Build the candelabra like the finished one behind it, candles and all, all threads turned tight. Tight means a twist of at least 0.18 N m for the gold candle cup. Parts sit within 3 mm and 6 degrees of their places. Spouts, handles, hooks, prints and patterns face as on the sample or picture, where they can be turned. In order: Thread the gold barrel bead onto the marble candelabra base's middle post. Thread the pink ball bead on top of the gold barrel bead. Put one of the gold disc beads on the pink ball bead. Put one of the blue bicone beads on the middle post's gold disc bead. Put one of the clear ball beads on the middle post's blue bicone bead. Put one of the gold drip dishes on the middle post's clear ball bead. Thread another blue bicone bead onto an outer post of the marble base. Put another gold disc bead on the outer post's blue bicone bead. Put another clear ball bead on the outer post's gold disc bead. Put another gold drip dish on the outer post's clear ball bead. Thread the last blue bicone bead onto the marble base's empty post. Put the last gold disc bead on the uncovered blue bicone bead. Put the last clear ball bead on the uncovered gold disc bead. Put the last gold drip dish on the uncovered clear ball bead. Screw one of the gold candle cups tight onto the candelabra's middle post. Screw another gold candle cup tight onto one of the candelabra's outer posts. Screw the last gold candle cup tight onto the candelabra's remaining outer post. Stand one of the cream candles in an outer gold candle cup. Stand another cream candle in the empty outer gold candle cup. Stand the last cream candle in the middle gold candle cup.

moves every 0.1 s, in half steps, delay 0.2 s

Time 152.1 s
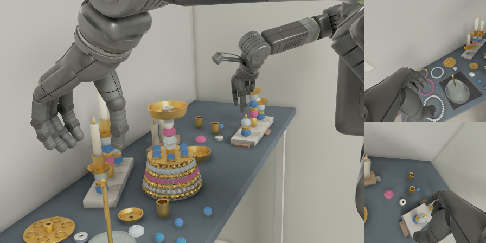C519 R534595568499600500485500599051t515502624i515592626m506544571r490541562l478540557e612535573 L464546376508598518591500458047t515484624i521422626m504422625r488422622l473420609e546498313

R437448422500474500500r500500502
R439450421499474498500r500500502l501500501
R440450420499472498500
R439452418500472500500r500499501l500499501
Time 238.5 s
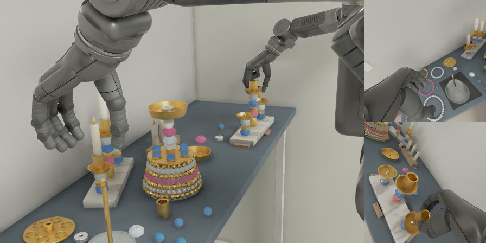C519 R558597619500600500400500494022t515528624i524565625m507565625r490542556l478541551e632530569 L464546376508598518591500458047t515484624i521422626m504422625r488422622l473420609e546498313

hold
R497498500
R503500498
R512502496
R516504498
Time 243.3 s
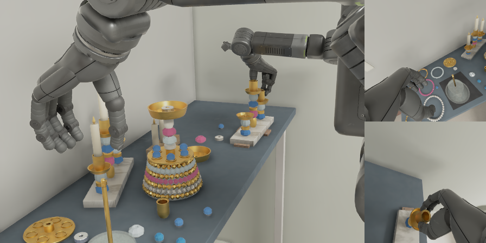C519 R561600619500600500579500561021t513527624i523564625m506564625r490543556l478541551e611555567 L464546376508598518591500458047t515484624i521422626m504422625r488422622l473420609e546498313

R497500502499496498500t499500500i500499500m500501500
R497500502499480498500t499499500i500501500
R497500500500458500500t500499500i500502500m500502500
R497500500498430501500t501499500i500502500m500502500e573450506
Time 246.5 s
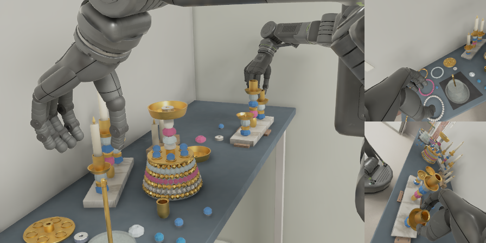C519 R561600618500600500431500427036t515521624i523572625m506572625r490540566l478539559e607543571 L464546376508598518591500458047t515484624i521422626m504422625r488422622l473420609e546498313

R500500500
hold
hold
R500498500
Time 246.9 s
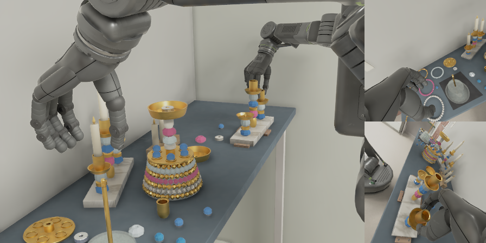C519 R561601618500600500431500427036t515521624i523572625m506572625r490540566l478539559e607543571 L464546376508598518591500458047t515484624i521422626m504422625r488422622l473420609e546498313

hold
Rt500502500i500498500m500497500
R497498500500502500500t500505500i500495500m500495500
R500498500500504500500m500495500
R500498500500506500500t500504500i500495500m500495500
R500500500500508500500t500504500i500495500m500495500
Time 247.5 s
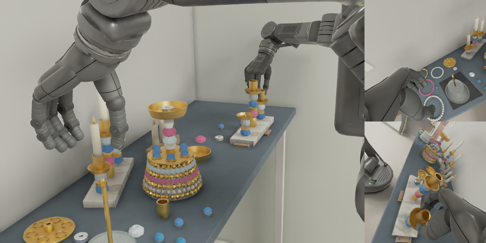C519 R561600618500600500431500428032t515523624i523570625m506570625r490540566l478539559e608543571 L464546376508598518591500458047t515484624i521422626m504422625r488422622l473420609e546498313

R500500500500526500500t500504500m500499500
R500500500500548500500t500503499i500499499m500498499
R500500500500576500500t501512497i499495498m499494497r500500498l501500498e604458490
R498498501500596500500t502519494i499491497m499490496r500500497
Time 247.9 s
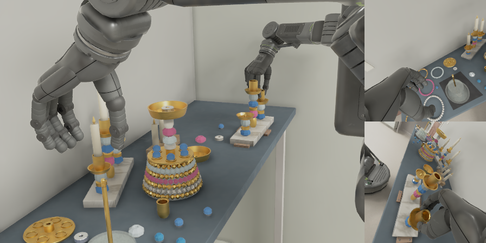C519 R561600618500600500424500434024t515527625i524565626m507566626r490540566l478539559e612543571 L464546376508598518591500458047t515484624i521422626m504422625r488422622l473420609e547498313

R499498498500600500500t502520494i498490497m499490496r500500497l501501497
R497498500501592502500t502519494i498489497m500489496r500500497
R497498500501586502500r500500497l501501498
R498498501501572502500r500500497l500500498
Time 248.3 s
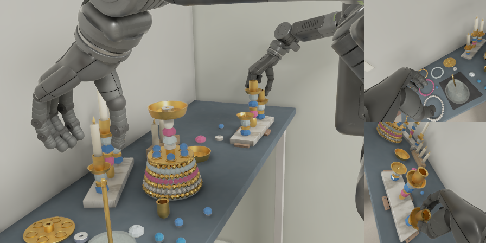C519 R561601618501600500401501489022t515529624i524566625m506566625r490540563l479539557e632530569 L464546376508598518591500458047t515484624i521422626m504422625r488422622l473420609e546498313

R498498501501554502500r500500497l500500498
R498498501500544500500
R498498501500544500500r500501497l500501498
R498498501500544500500
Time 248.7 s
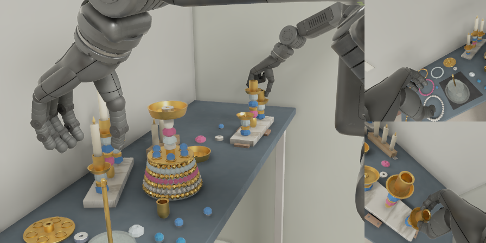C519 R561601618500600500408500539021t515529624i524565625m506565625r490540560l479540554e636517567 L464546376508598518591500458047t515484624i521422626m504422625r488422622l473420609e546498313

R497498500498544501500e494482499
R497500500498546501500r500501499l500501499
R497500500500548500500e512524499
R498498501500550500500
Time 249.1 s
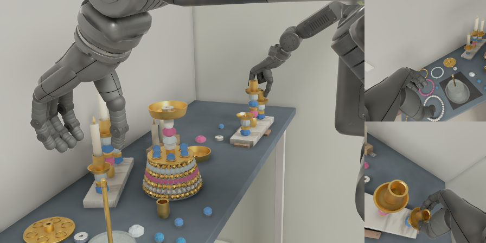C519 R561601618500600500424500565021t515529624i524565625m506565625r490541557l478541552e635511567 L464546376508598518591500458047t515484624i521422626m504422625r488422622l473420609e546498313

R498498501500550500500r499501499l500500499e508540501
R498498501500564500500
R497498502502588499500
R497500502502610499500
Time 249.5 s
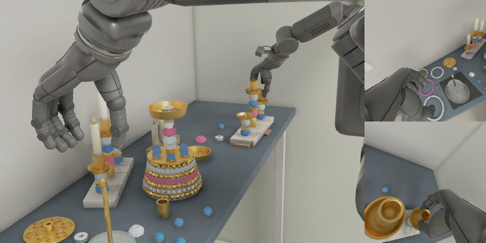C519 R561601618500600499451500587021t515529624i524565625m506565625r490542557l478542551e637516567 L464546376508598518591500458047t515484624i521422626m504422625r488422622l473420609e546498313

R497498502500618500500
R498498504500620500500
R498498504500622500500
R498498501499600498500t502521493m500492497
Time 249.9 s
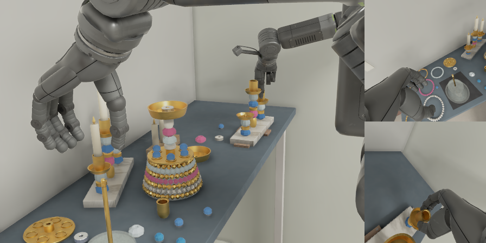C519 R561601618499600500519500598021t515528624i523564625m506564625r489543556l478542551e630535569 L464546376508598518591500458047t515484624i521422626m504422625r488422622l473420609e546498313

R497498500499554498500
hold
hold
R500498500500498500500t503517495i499493498m500492497
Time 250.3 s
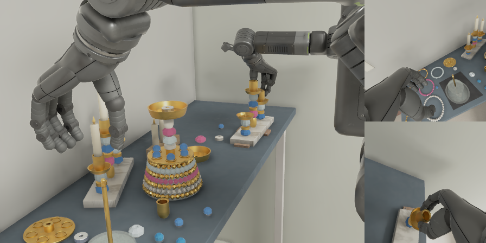C519 R561601618500600500576500565021t514528624i523564625m506565625r489543556l478542551e613552568 L464546376508598518591500458047t515484624i521422626m504422625r488422622l473420609e546498313

R500498500500492500500t501506499i500497499m500497499
R500498500500472500500t500499500i500501500m500501500e528480504
R498498501500448500500m500501500
R501500502500416500500t500499500i500502500m500502500
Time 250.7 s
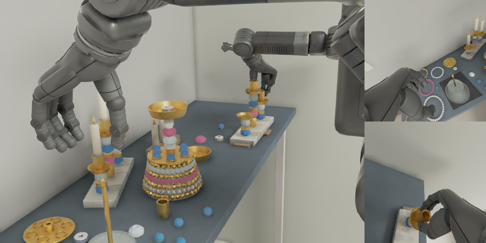C519 R561601618500600500575500566022t514528624i524565625m506565625r489543556l478542551e613551568 L464546376508598518591500458047t515484624i521422626m504422625r488422622l473420609e547498313

R501500502500394500500t500498500i500502500m500502500
R502498499500382500500t500496500i500505500m500506500r500500501l500500501
R500498497499382498500t500496500i500505500m500505500r500500503l501499504
R499498498500396500500r500499503l501497504
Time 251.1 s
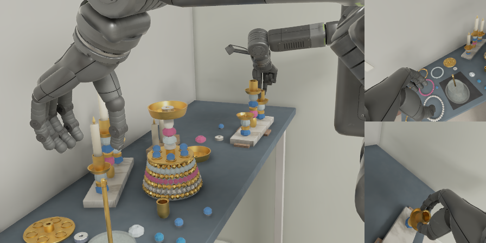C519 R561601619500600500530500595028t515524624i524567625m506567625r489543556l478542551e627539569 L464546376508598518591500458047t515484624i521422626m504422625r488422622l473420609e546498313

R499500498498410501500t501499500r500498506l500499504
R497500500498420501500r500499504l500500503
R498498501498434501500r500500504l501500503
R500498503498446501500r500500502l501500502
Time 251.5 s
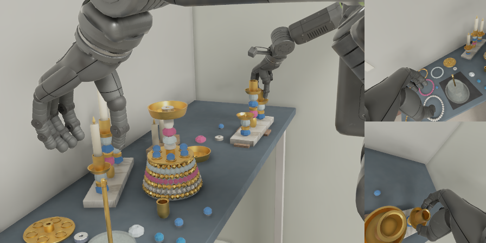C519 R561601618501600500457500590036t515521624i524572625m506572626r490541560l478539555e636517567 L464546376508598518591500458047t515484624i521422626m504422625r488422622l473420609e546498313

R500498503500454500500r500500502l500500502
R498498504501456502500r500500502l500500502
R498500501500454500500
R497500500500450500500r500499501
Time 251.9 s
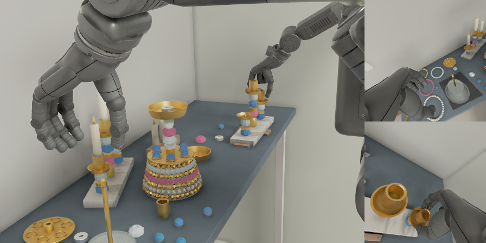C519 R561601618500600500424501565036t515521624i524572625m506572626r490541564l478540558e636513567 L464546376508598518591500458047t515484624i521422626m504422625r488422622l473420609e546498313

R497500500500446500500
R497500500500442500500
R496500498500440500500
R496498498500426500500
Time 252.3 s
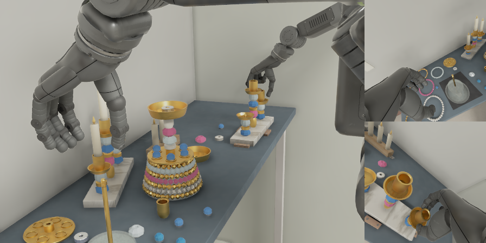C519 R561601619500600500406500535036t515521624i524572625m506572626r490540566l478540559e637518567 L464546376508598518591500458047t515484624i521422626m504422625r488422622l473420609e546498313

R497498500500406500500
R498500501502394499500
R498502501502394499500e379576517
R499502498499408498500
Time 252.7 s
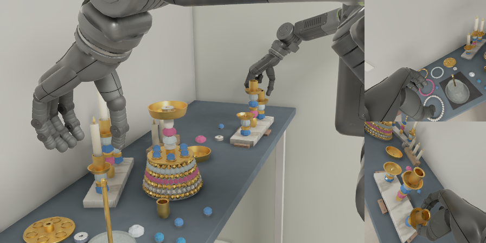C519 R561600619500600500402500483036t515521624i524572625m506572626r490540566l478540559e631532569 L464546376508598518591500458047t515484624i521422626m504422625r488422622l473420609e546498313

R498496497499442498500
hold
R503498500502496496500
hold
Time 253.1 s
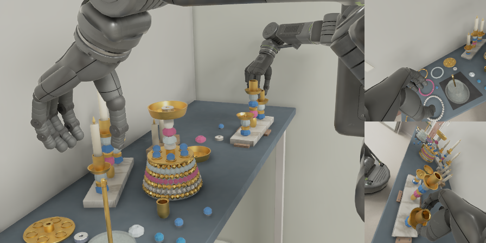C519 R561601618498600499430498429036t515521624i524572625m506572626r490540566l478540559e608543572 L464546376508598518591500458047t515484624i521422626m504422625r488422622l473420609e546498313

hold
R500500500500504500500t500503500i500497500m500496500
Rt500505500i500496500m500494500
R499498498500506500500i500496500
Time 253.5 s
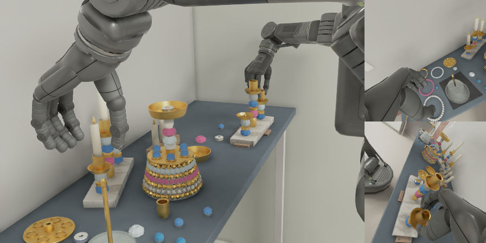C519 R561601618500600500431500427036t515521624i524572625m506572626r490540566l478540559e607543572 L464546376508598518591500458047t515484624i521422626m504422625r488422622l473420609e546498313

R499498498500510500500t500504500i500496500m500494500
R500498500500528500500t500504500i500496500
R500500500500552500500t500504500i500496500m500499499
R501498502502578499500t500506498i500499499m500496498
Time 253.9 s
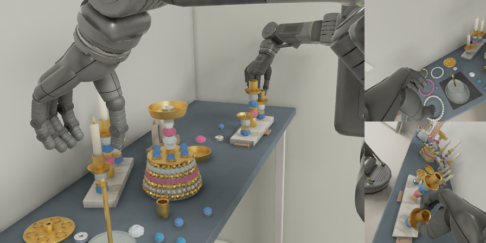C519 R561601618500600500428500431026t515526624i524567625m506566626r490540566l478540559e610543571 L464546376508598518591500458047t515484624i521422626m504422625r488422622l473420609e546498313

R500498500500598500500t501513496i499495498m499492496r500500497l501500498
R500498500501600502500t502520494i498491497m499488496
R499498498501590502500r500500497l501501497
R500498500500582500500i498490498m500488496r500500497
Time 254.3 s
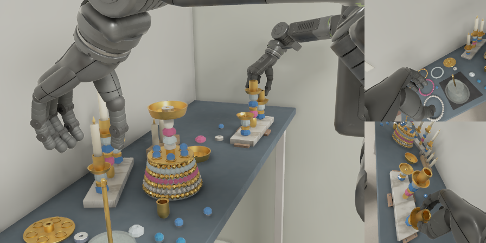C519 R561601618501600500403501474023t515528624i524566625m506566625r490540565l478540559e629535569 L464546376508598518591500458047t515484624i521422626m504422625r488422622l473420609e546498313

R498498501500570500500i499490497l501500498
R498498501501556502500r500500497l500500498
R500498500501546502500t501516495i499491497m500489496l500500498
R500498500500544500500t501512497i499494499m500491497r500501497l500500498
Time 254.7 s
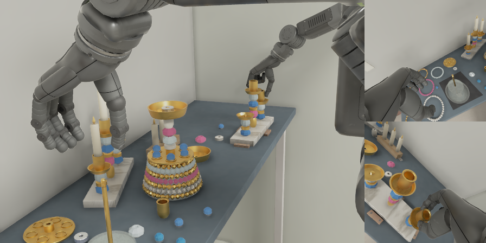C519 R561601618501600500405501532021t515529624i524565625m506565626r490540562l479540556e636519567 L464546376508598518591500458047t515484624i521422626m504422625r488422622l473420609e546498313

R500498500500542500500t501514496i498493498m499490496r500501497l500501498e488472501
R499498498500544500500t501515496i498492498l500501498e497490500
R500500500500548500500t501513496i499493498m500491496r500501498l500501498
R498498501500554500500e510528500
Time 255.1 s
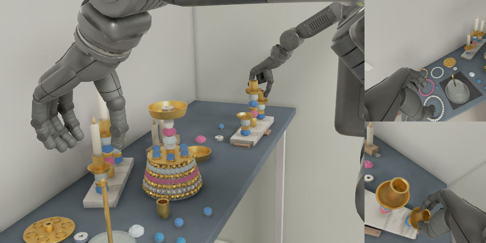C519 R561601618500600500420500560022t515529624i524566625m506565626r490541558l478541553e635512567 L464546376508598518591500458047t515484624i521422626m504422625r488422622l473420609e546498313

R498498501500554500500m500491497r500501499
R497498502500556500500t500515496i498492498r500502499
R497498502500574500500t501516495m499490496
R497498502500600500500t500513496i499494498m500492497
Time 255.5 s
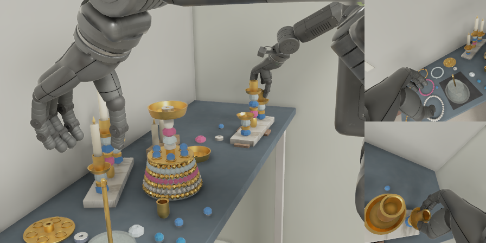C519 R561601618500600500447500585022t515528624i524565625m507565625r490542556l478542551e637516567 L464546376508598518591500458047t515484624i521422626m504422625r488422622l473420609e546498313

R497498502500616500500e451616512
R500498503500620500500t501516495i499493498m500492497
R498498501502622499500t502519494m499491496
R498498501500620497500t502521494i499493498m499490496e392590500
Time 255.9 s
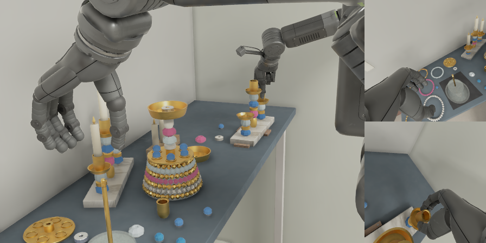C519 R561601618499600500509500600022t515527624i524564625m506564625r490543556l478542551e632532569 L464546376508598518591500458047t515484624i521422626m504422625r488422622l473420609e546498313

R497498500499586498500
R499498498499542498500
R502498499t502519494
Rt502513496i499495498m501493497
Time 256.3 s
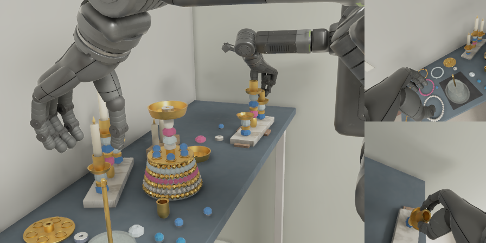C519 R561601618499600500576500565021t514528624i524564625m505564625r490543556l478542551e613550569 L464546376508598518591500458047t515484624i521422626m504422625r488422622l473420609e547498313

hold
hold
Ri499495499
R500496500
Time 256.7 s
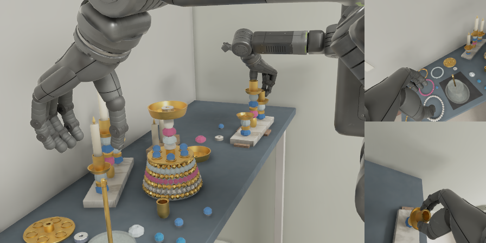C519 R561601618500600500579500561022t515528624i524565625m507565625r490543556l478542551e612550569 L464546376508598518591500458047t515484624i521422626m504422625r488422622l473420609e546498313

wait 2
R500496500500498500500t500509498i499496499m499495498
R500496500500492500500t500502500i500499500m500499500
R500496500500472500500t500499500i500501500m500501500
R500496500500448500500t500499500i500502500m501502500
R500498500500416500500t500499500i500502500m500502500
